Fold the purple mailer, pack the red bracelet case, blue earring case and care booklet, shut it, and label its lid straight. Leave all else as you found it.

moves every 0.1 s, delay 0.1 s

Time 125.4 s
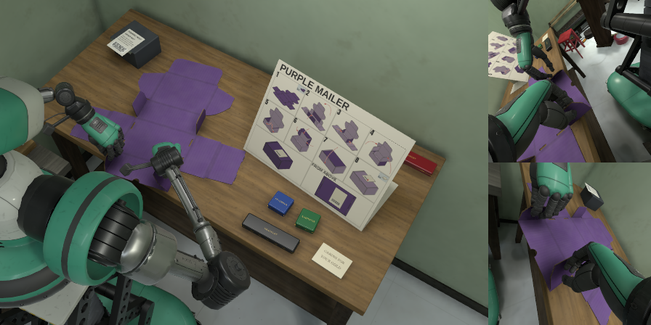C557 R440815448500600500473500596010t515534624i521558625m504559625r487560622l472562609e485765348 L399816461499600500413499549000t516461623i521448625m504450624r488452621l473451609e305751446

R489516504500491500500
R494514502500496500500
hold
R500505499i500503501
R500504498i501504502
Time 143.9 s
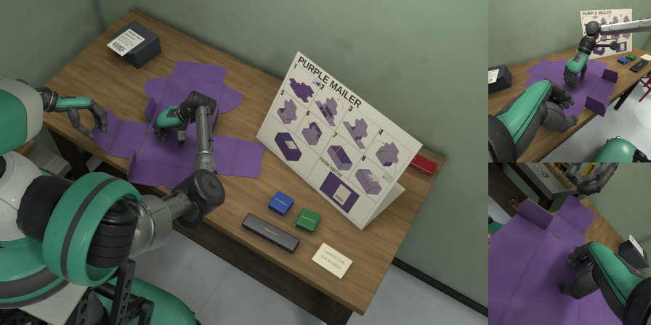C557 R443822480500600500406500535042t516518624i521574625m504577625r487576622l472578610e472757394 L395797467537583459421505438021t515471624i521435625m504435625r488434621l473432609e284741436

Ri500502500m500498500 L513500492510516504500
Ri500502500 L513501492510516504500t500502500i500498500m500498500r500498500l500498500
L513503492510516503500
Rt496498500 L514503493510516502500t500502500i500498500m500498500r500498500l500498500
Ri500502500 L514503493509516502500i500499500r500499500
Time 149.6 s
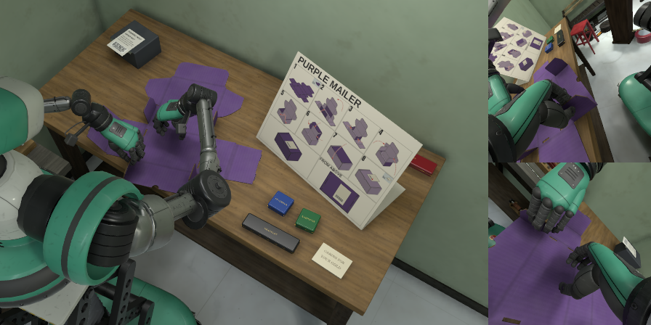C557 R444814480500600500406500535043t515518624i521575625m504575625r487576622l472578610e475755392 L414816457500600500406500533000t517454620i521443625m504443624r487445622l472444609e313756446

Li499525487
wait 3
Lt501472483r500503499
L499499499
hold
hold
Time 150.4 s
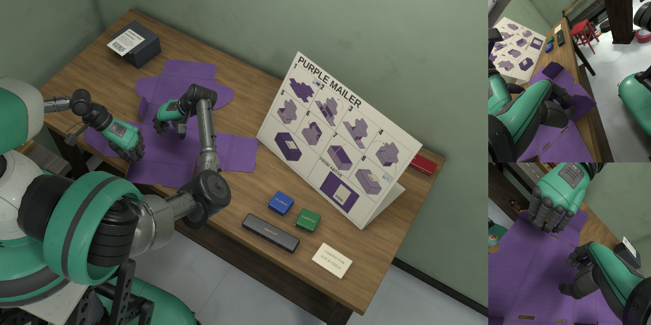C557 R444814480500600500406500535043t515518624i521575625m504575625r487576622l472578610e475755392 L414816457500600500406500533000t518454621i522442625m504445624r487447621l472445609e313756446

hold
R499502499 L495500502500503500500
R497503499500501500500 L490500505500505500500
R497502499 L488499507500506500500
L488499507500506500500
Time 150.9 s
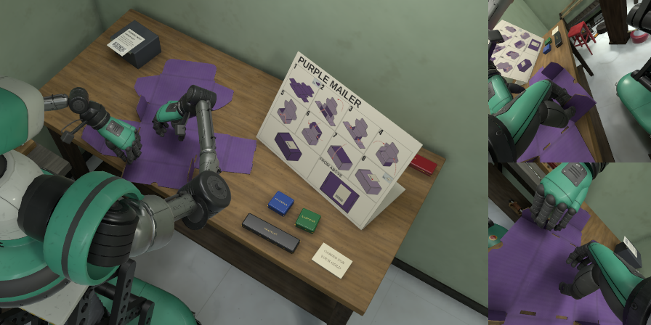C557 R443815479500600500407500536043t515518624i521575625m504575625r487576622l472578610e475756392 L411816458500600500407500538000t518454621i522442625m504445624r487447621l472445609e312755446

L488499507500506500500t500472483i497527486m500511494r501503499
R501500500 L487500507500506500500
L488500507500506500500
L488499507500506500500
L488499508500506500500
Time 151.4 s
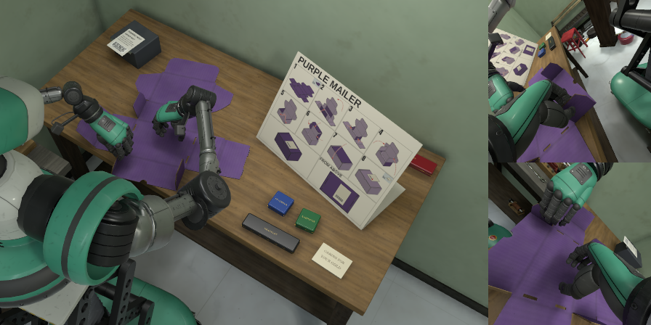C557 R443815479500600500407500536043t515518624i521575625m504575625r487576622l472578610e475756392 L404816462500600499412500548000t518454621i522442625m503445624r488448621l472445609e309753447

L488500507500506500500t499473484
L493500504
hold
hold
hold
hold
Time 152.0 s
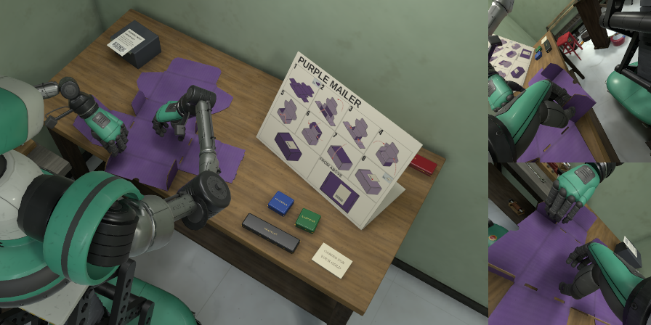C557 R443815479500600500407500536043t515518624i521575625m504575625r487576622l472578610e475756392 L401816464500600499415500553000t518454621i522442625m503445624r488448621l472445609e308752447

Le501509494
Le503517488
Le505520485
Le506519484
L499500500t498473484i498527485m502511493e505515487
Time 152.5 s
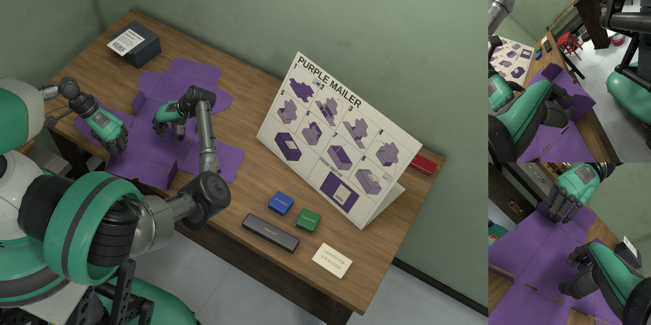C557 R443815479500600500407500536043t515518624i521575625m504575625r487576622l472578610e475756392 L401816464500600499415501553000t518454621i522442625m503445624r488448621l472445609e309757443

hold
hold
hold
R501510504500498500500
R502519508500496500500
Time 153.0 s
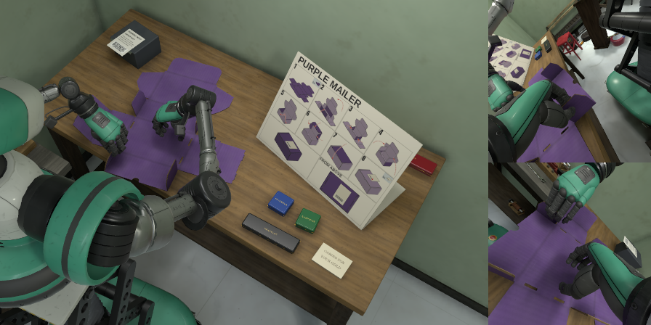C557 R444816480500600500407500536043t515518624i521575625m504575625r487576622l472578610e475756392 L400816464500600499416500553000t517454621i520443625m505445624r488448621l472445609e310761440

R501520506
R500516502 Lt498480489i499521490m500509495r500501500
R500510500 Lt499493497i500508497m500503498
Lt500500499i499500500m500499500r500499500
Rt499502500 Lt499500500i498499500m500498500r500498500l500498500
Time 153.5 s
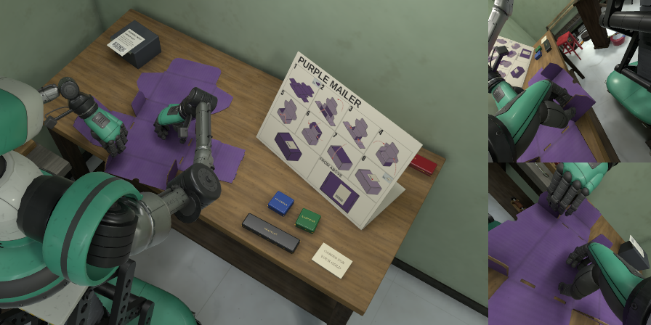C557 R444822482500600500405500533043t516517624i521575625m504575625r487576622l472578610e469755397 L400816464500600500415500553000t518456621i522442625m504445624r488448622l472445609e311761440

Lt500500499i499499500r500498500
Rm499501501 Ll500498500
Rt499503500 Lt500501500i500498500m500498500r500497500l500497500
Lt500502500i500497499m500497500l500497500
Rt498503500i500502501 Lm500498500
Rt498504500 Lt499503500i500499500r500498500l500498500
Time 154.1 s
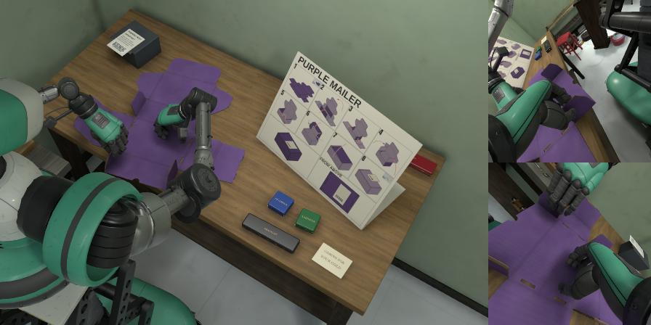C557 R444822482500600500405500533043t516517624i521574625m504575625r487576622l472578610e469755397 L400816464500600500415500553003t517458621i521439625m504442624r488444622l472441609e310761440

Lt499508502i500498501m500496501r500492500l500492500
Lt498509503i500498501m500495501r500492500
Lt499508502
Rt498504499 Lt499505502m500498501l501499500
Ri500503500 Lt499504501i500498500m500497501r500498500l501499500
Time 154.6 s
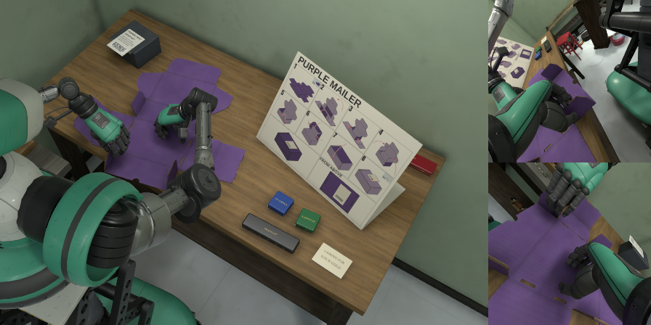C557 R444822482500600500406500533043t516517625i521575626m504575625r487576622l472578610e469755397 L400816464500600500415500553017t516468624i521436626m504436625r488435622l472433609e310761440

Rt498505499 L501498501t500504500i500497499m500497500r500497500l500498500
Rt499503500 L500493501t500502500i500498500m500498500r500498500
L499479501t500503500i500497500m500497500r500497500l500497500
R501508499 L498466502499498501500m500498500r500498500l500498500
Rm500502501 L492469506497491501500r500499500
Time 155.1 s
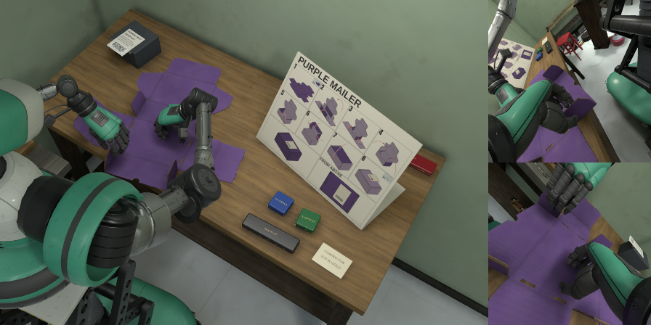C557 R444822482500600500405499533041t515519624i521575625m504575625r487576622l472578610e469755397 L400811464500600500415500553025t515473624i521433625m504433625r488432622l472430609e310760440

Rt499502500 L485480509495485502500t500499500i500501500m500501500r500501500l500501500
L482491510494483502500t500499500
L482495511494483502500i500502500m500502500r500502500l500502500
Rt499501500 L481498511493483502500t500495499i500502499
Ri499503501m500501501 L481497511494482502500t500498500i500502500m500502500r500502500l500502500
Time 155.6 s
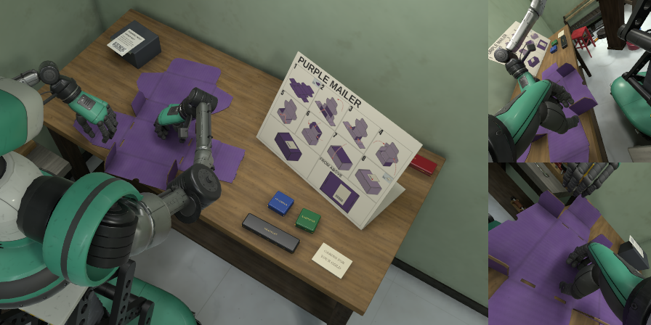C557 R444822482500600500405500533041t515519624i521575625m504575625r487576622l472578610e469755397 L393801467498600492405501531025t515473624i521433625m504433625r488432622l472430609e301756439

L481498510494482502500t501494499i500503500
L482498510494482502500t500500501i500500501m500502500r500502500l500502500
L482498511494483502500t500498500i500501500
Rt499500500 L481497511494483502500t501491498i500505499m500504499r500502500l500502500
Rt500500501i499504500 L481497510494483502500t500501500i500502500m500501500
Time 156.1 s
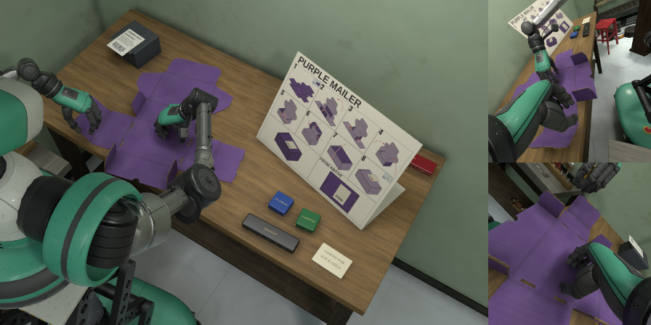C557 R444822482499600501405499533041t515519624i521575626m504575625r487576622l472578610e469755397 L383799472499598481400499499019t515469624i521435625m504435625r488435622l472433609e292751436

Rt500500501 L481498510494483502500t499502500m500501500
Rm501502500 L481499511493482501500t499504501r500501500
Rt500499500i500502500 L482499512493482500500t500500501i500501500m500501500r500502500l500502500
Ri500501500 L482500513493483500500t500496499i500503499
Ri501501500 L482502513493483499500t500499500i500502500m500502500
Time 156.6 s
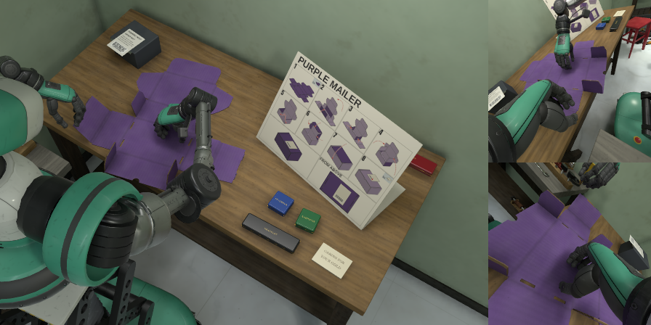C557 R444822482500600500405500533042t515519625i520577625m505576625r487576622l472578610e469755397 L373798477506595470406495467016t515469624i521438625m504437625r488437622l472435609e283744432

Ri501500500 L483505514492484497500t500495499i500502500
Rm499501500 L484506515492484496500t500501500i501500500r500501500l501501500
L484507516492484495500t500496499i500502499m500501499
Rt499499499i500499500 L485509515492485494500t500503501i500499500m499500500
Rm500500501 L486510515491485493500t500497500i500502500m500501500
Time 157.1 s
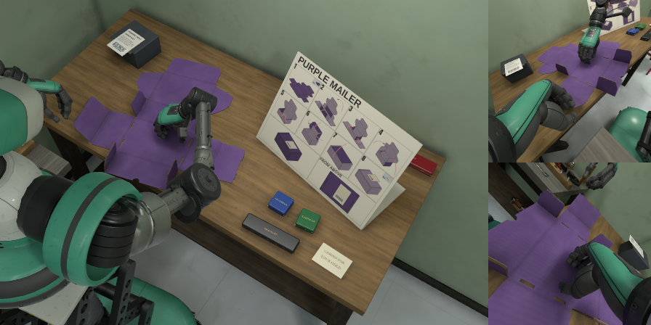C557 R444822482500600500406500533043t516519625i521577625m504576625r487576622l472578610e469755397 L364800484522589461420494440010t515465623i521440625m504440625r488439621l473437609e279740428

Rt499499500 L487511516491485492500t500501501i500500501r500501500l500501500
Rt500504500i500499500 L488513516492486492500t500495499i500502500
Rt500511499i500495500m500498500 L490516515492487492500t500502500i500499500
Rt501518497i500492499m500496499 L499525513492489491500
Rt501516497 L509532509493492492500t500503501
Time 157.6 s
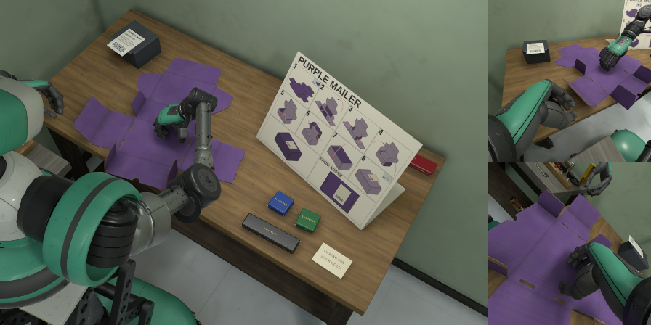C557 R443822482500600501406499533042t515519624i521576625m504576625r487576622l472578610e469755397 L358806491546578456437493422007t515463624i521442625m504440625r488440621l473438609e280746425

Rt500504500 L510524504496496495500
Rt499486503i500502501m500503501
hold
Rt499486502
Rt499487502i501502501 L502501500
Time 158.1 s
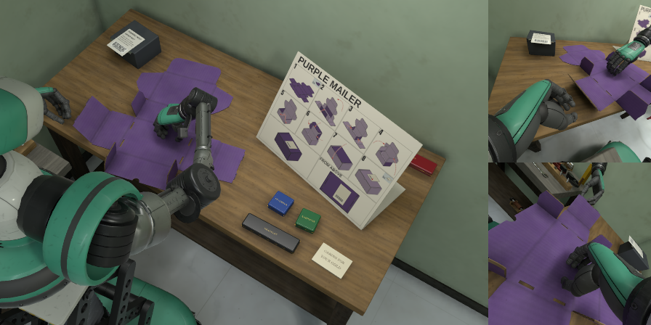C557 R443822482499600501406499533032t516528623i521574625m504574625r487576622l472578610e469755397 L361814494555570455443493418010t515466625i521440625m504441625r488440621l473438609e286754424

Rt499487501 L509503498
Rt499487501 L518505496
Rt499487500 L522506494
Ri500503500 L522506494
Rt499493500 L521503495498500496500e508507502
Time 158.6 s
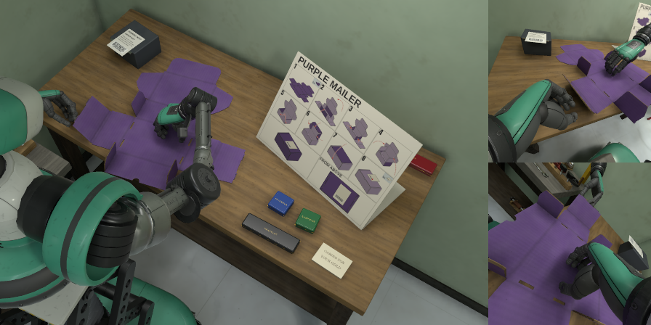C557 R443822482499600501406499533043t515517624i521575626m504575625r487576622l472578610e469755397 L367816492555571455443493418010t515466625i521440625m504441625r488440621l473438609e288756424

L519501495495501492500
Rt500498501 L517499495493500489500
Rt500499501 L516497494493500488500
Rt500500501 L517494492494500490500
Rt500501501 L517493492495500492500
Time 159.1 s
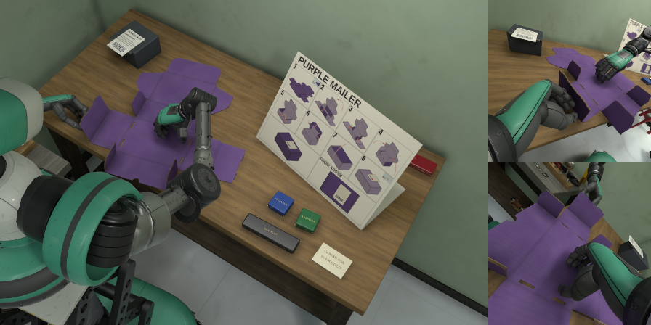C557 R443822482500600501406499533047t515513624i521575625m504576625r487576622l472578610e469755397 L377816488564558449441494419010t515466625i521441625m504441625r488440621l473438609e294762424

Rt500502501 L512495494i500500501
Rt500503500 L505498498499500498500
Rt500503500m500499500
Rt500504500
Ri500501501 L501499500i501499500
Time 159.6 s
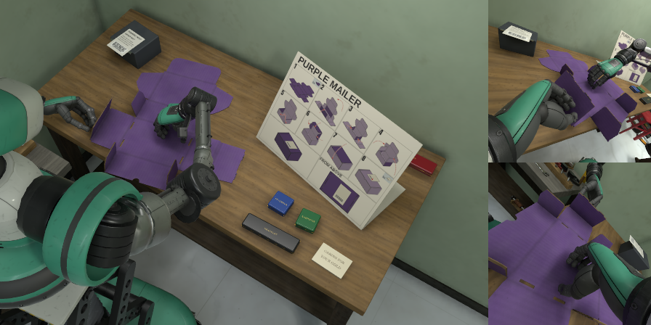C557 R444822482500600500406500533047t515514625i521576625m504576625r487576622l472578610e469755397 L381813486568550447441495419010t515466625i521441626m504441625r488440621l473438609e296764423

Rt500505500 L503492500
Rt500505499 L505484499i501498500
Rt500506499i501500500 L509480497
Rt500506499 L514480495500500501500
Rt500505499i500499500 L520483492501501502500
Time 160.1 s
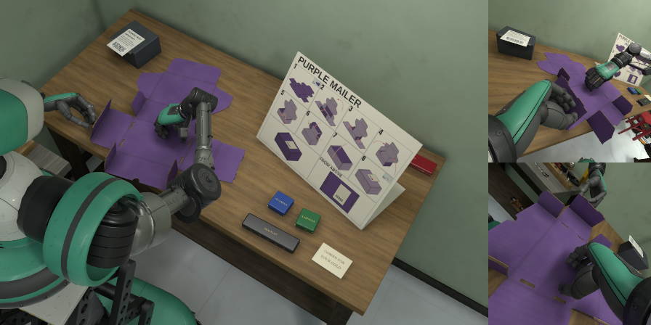C557 R444822482500600501406499533044t515517625i521577626m504575625r487576622l472578610e469755397 L383808485568550447441495419010t515466625i522441625m504441625r488440621l473438609e293762423

L524486490502503504500i499499501
Rt500505499i500498500 L526490489504504506500i499499500
L527493489505504508500i499501500m499499501e501492514
Rm500501500 L528496489505503508500e504493515
Rt500502500 L527498491505503508500i500501500
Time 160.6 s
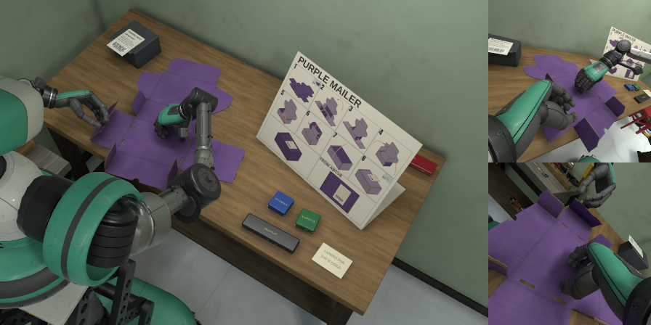C557 R444822482499600501406499533041t515520624i521576625m504575625r487576622l472578610e469755397 L395801479561559447438494422011t515466625i521440626m504441625r488441621l473438609e293759427

L524500492505504507500
Ri500498500 L520502493505504506500
Rt501501501 L512502495
L505501499
hold
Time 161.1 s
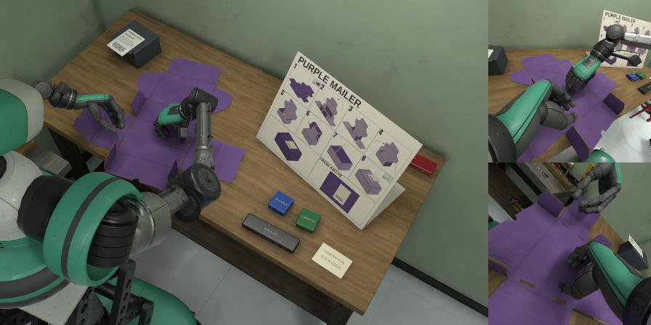C557 R444822482499600501406499533041t515520624i521576625m504575625r487576622l472578610e469755397 L406802475550570449434493425010t515466625i521441626m503440625r488440621l473438609e297758433

Rt501500500
Rt501500500
Rt501499500i500498500
L500501501
hold
Rt501499501 L501501501
Ri500498501
Rt501498501
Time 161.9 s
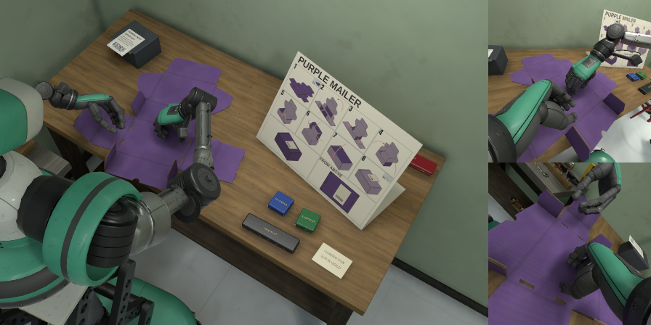C557 R443822482500600501406500533041t515520624i521575625m504576625r487576622l472578610e469755397 L406802475551569449434493425010t515466625i521441626m503440625r488440621l473438609e298759433

Ri500498500
L497498504503503501500t500501500i500499500m501499500r500499500l500499500
L491494508508508503500
L486490512512511504500t500502500i500498500m500498500r500498500l500498500
Rt501497500 L485489513514512504500l500498500
L485490512514513503500t500503500i500497500m500498500r500497500l500497500
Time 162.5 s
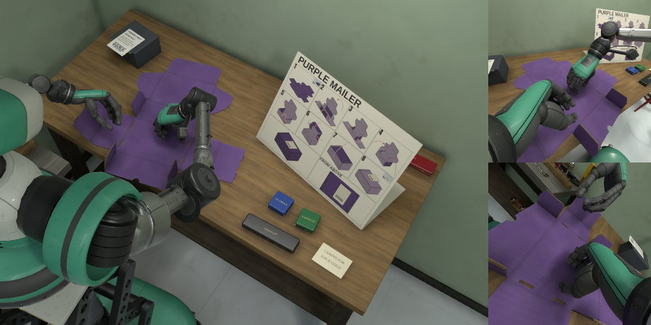C557 R443822482500600500405500533041t515519625i521575626m504576625r487576622l472578610e469755397 L402800478543576452427498431013t515467625i521440626m504439625r488439621l473437609e297756435

L486492511514513503500t500502500l500498500
Ri500499500 L486495510514512501500t500502500i500498500m500498500r500498500l500498500
L486496510514512500500
Rt501497500 L486498509514512498500t500502500i500498500m500498500r500498500l500498500
L486500508515512497500l500499500
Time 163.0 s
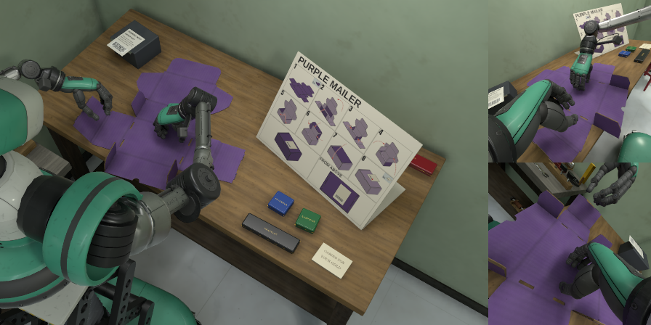C557 R443822482500600501405499533041t515519624i521575626m504576625r487576622l472578610e469755397 L394796484531589466413512451019t515470625i521436626m504436625r488436621l473434609e294752436

L486502507515512496500t500502500l500499500
Ri500500499 L487503506514512495500m500499500l500499500
L487504506513511494500i500499500m500499500r500499500
L488504506513511494500l500499500
Ri500501501 L488505505514511494500t500501500i500499500m500499500r500498500l500499500
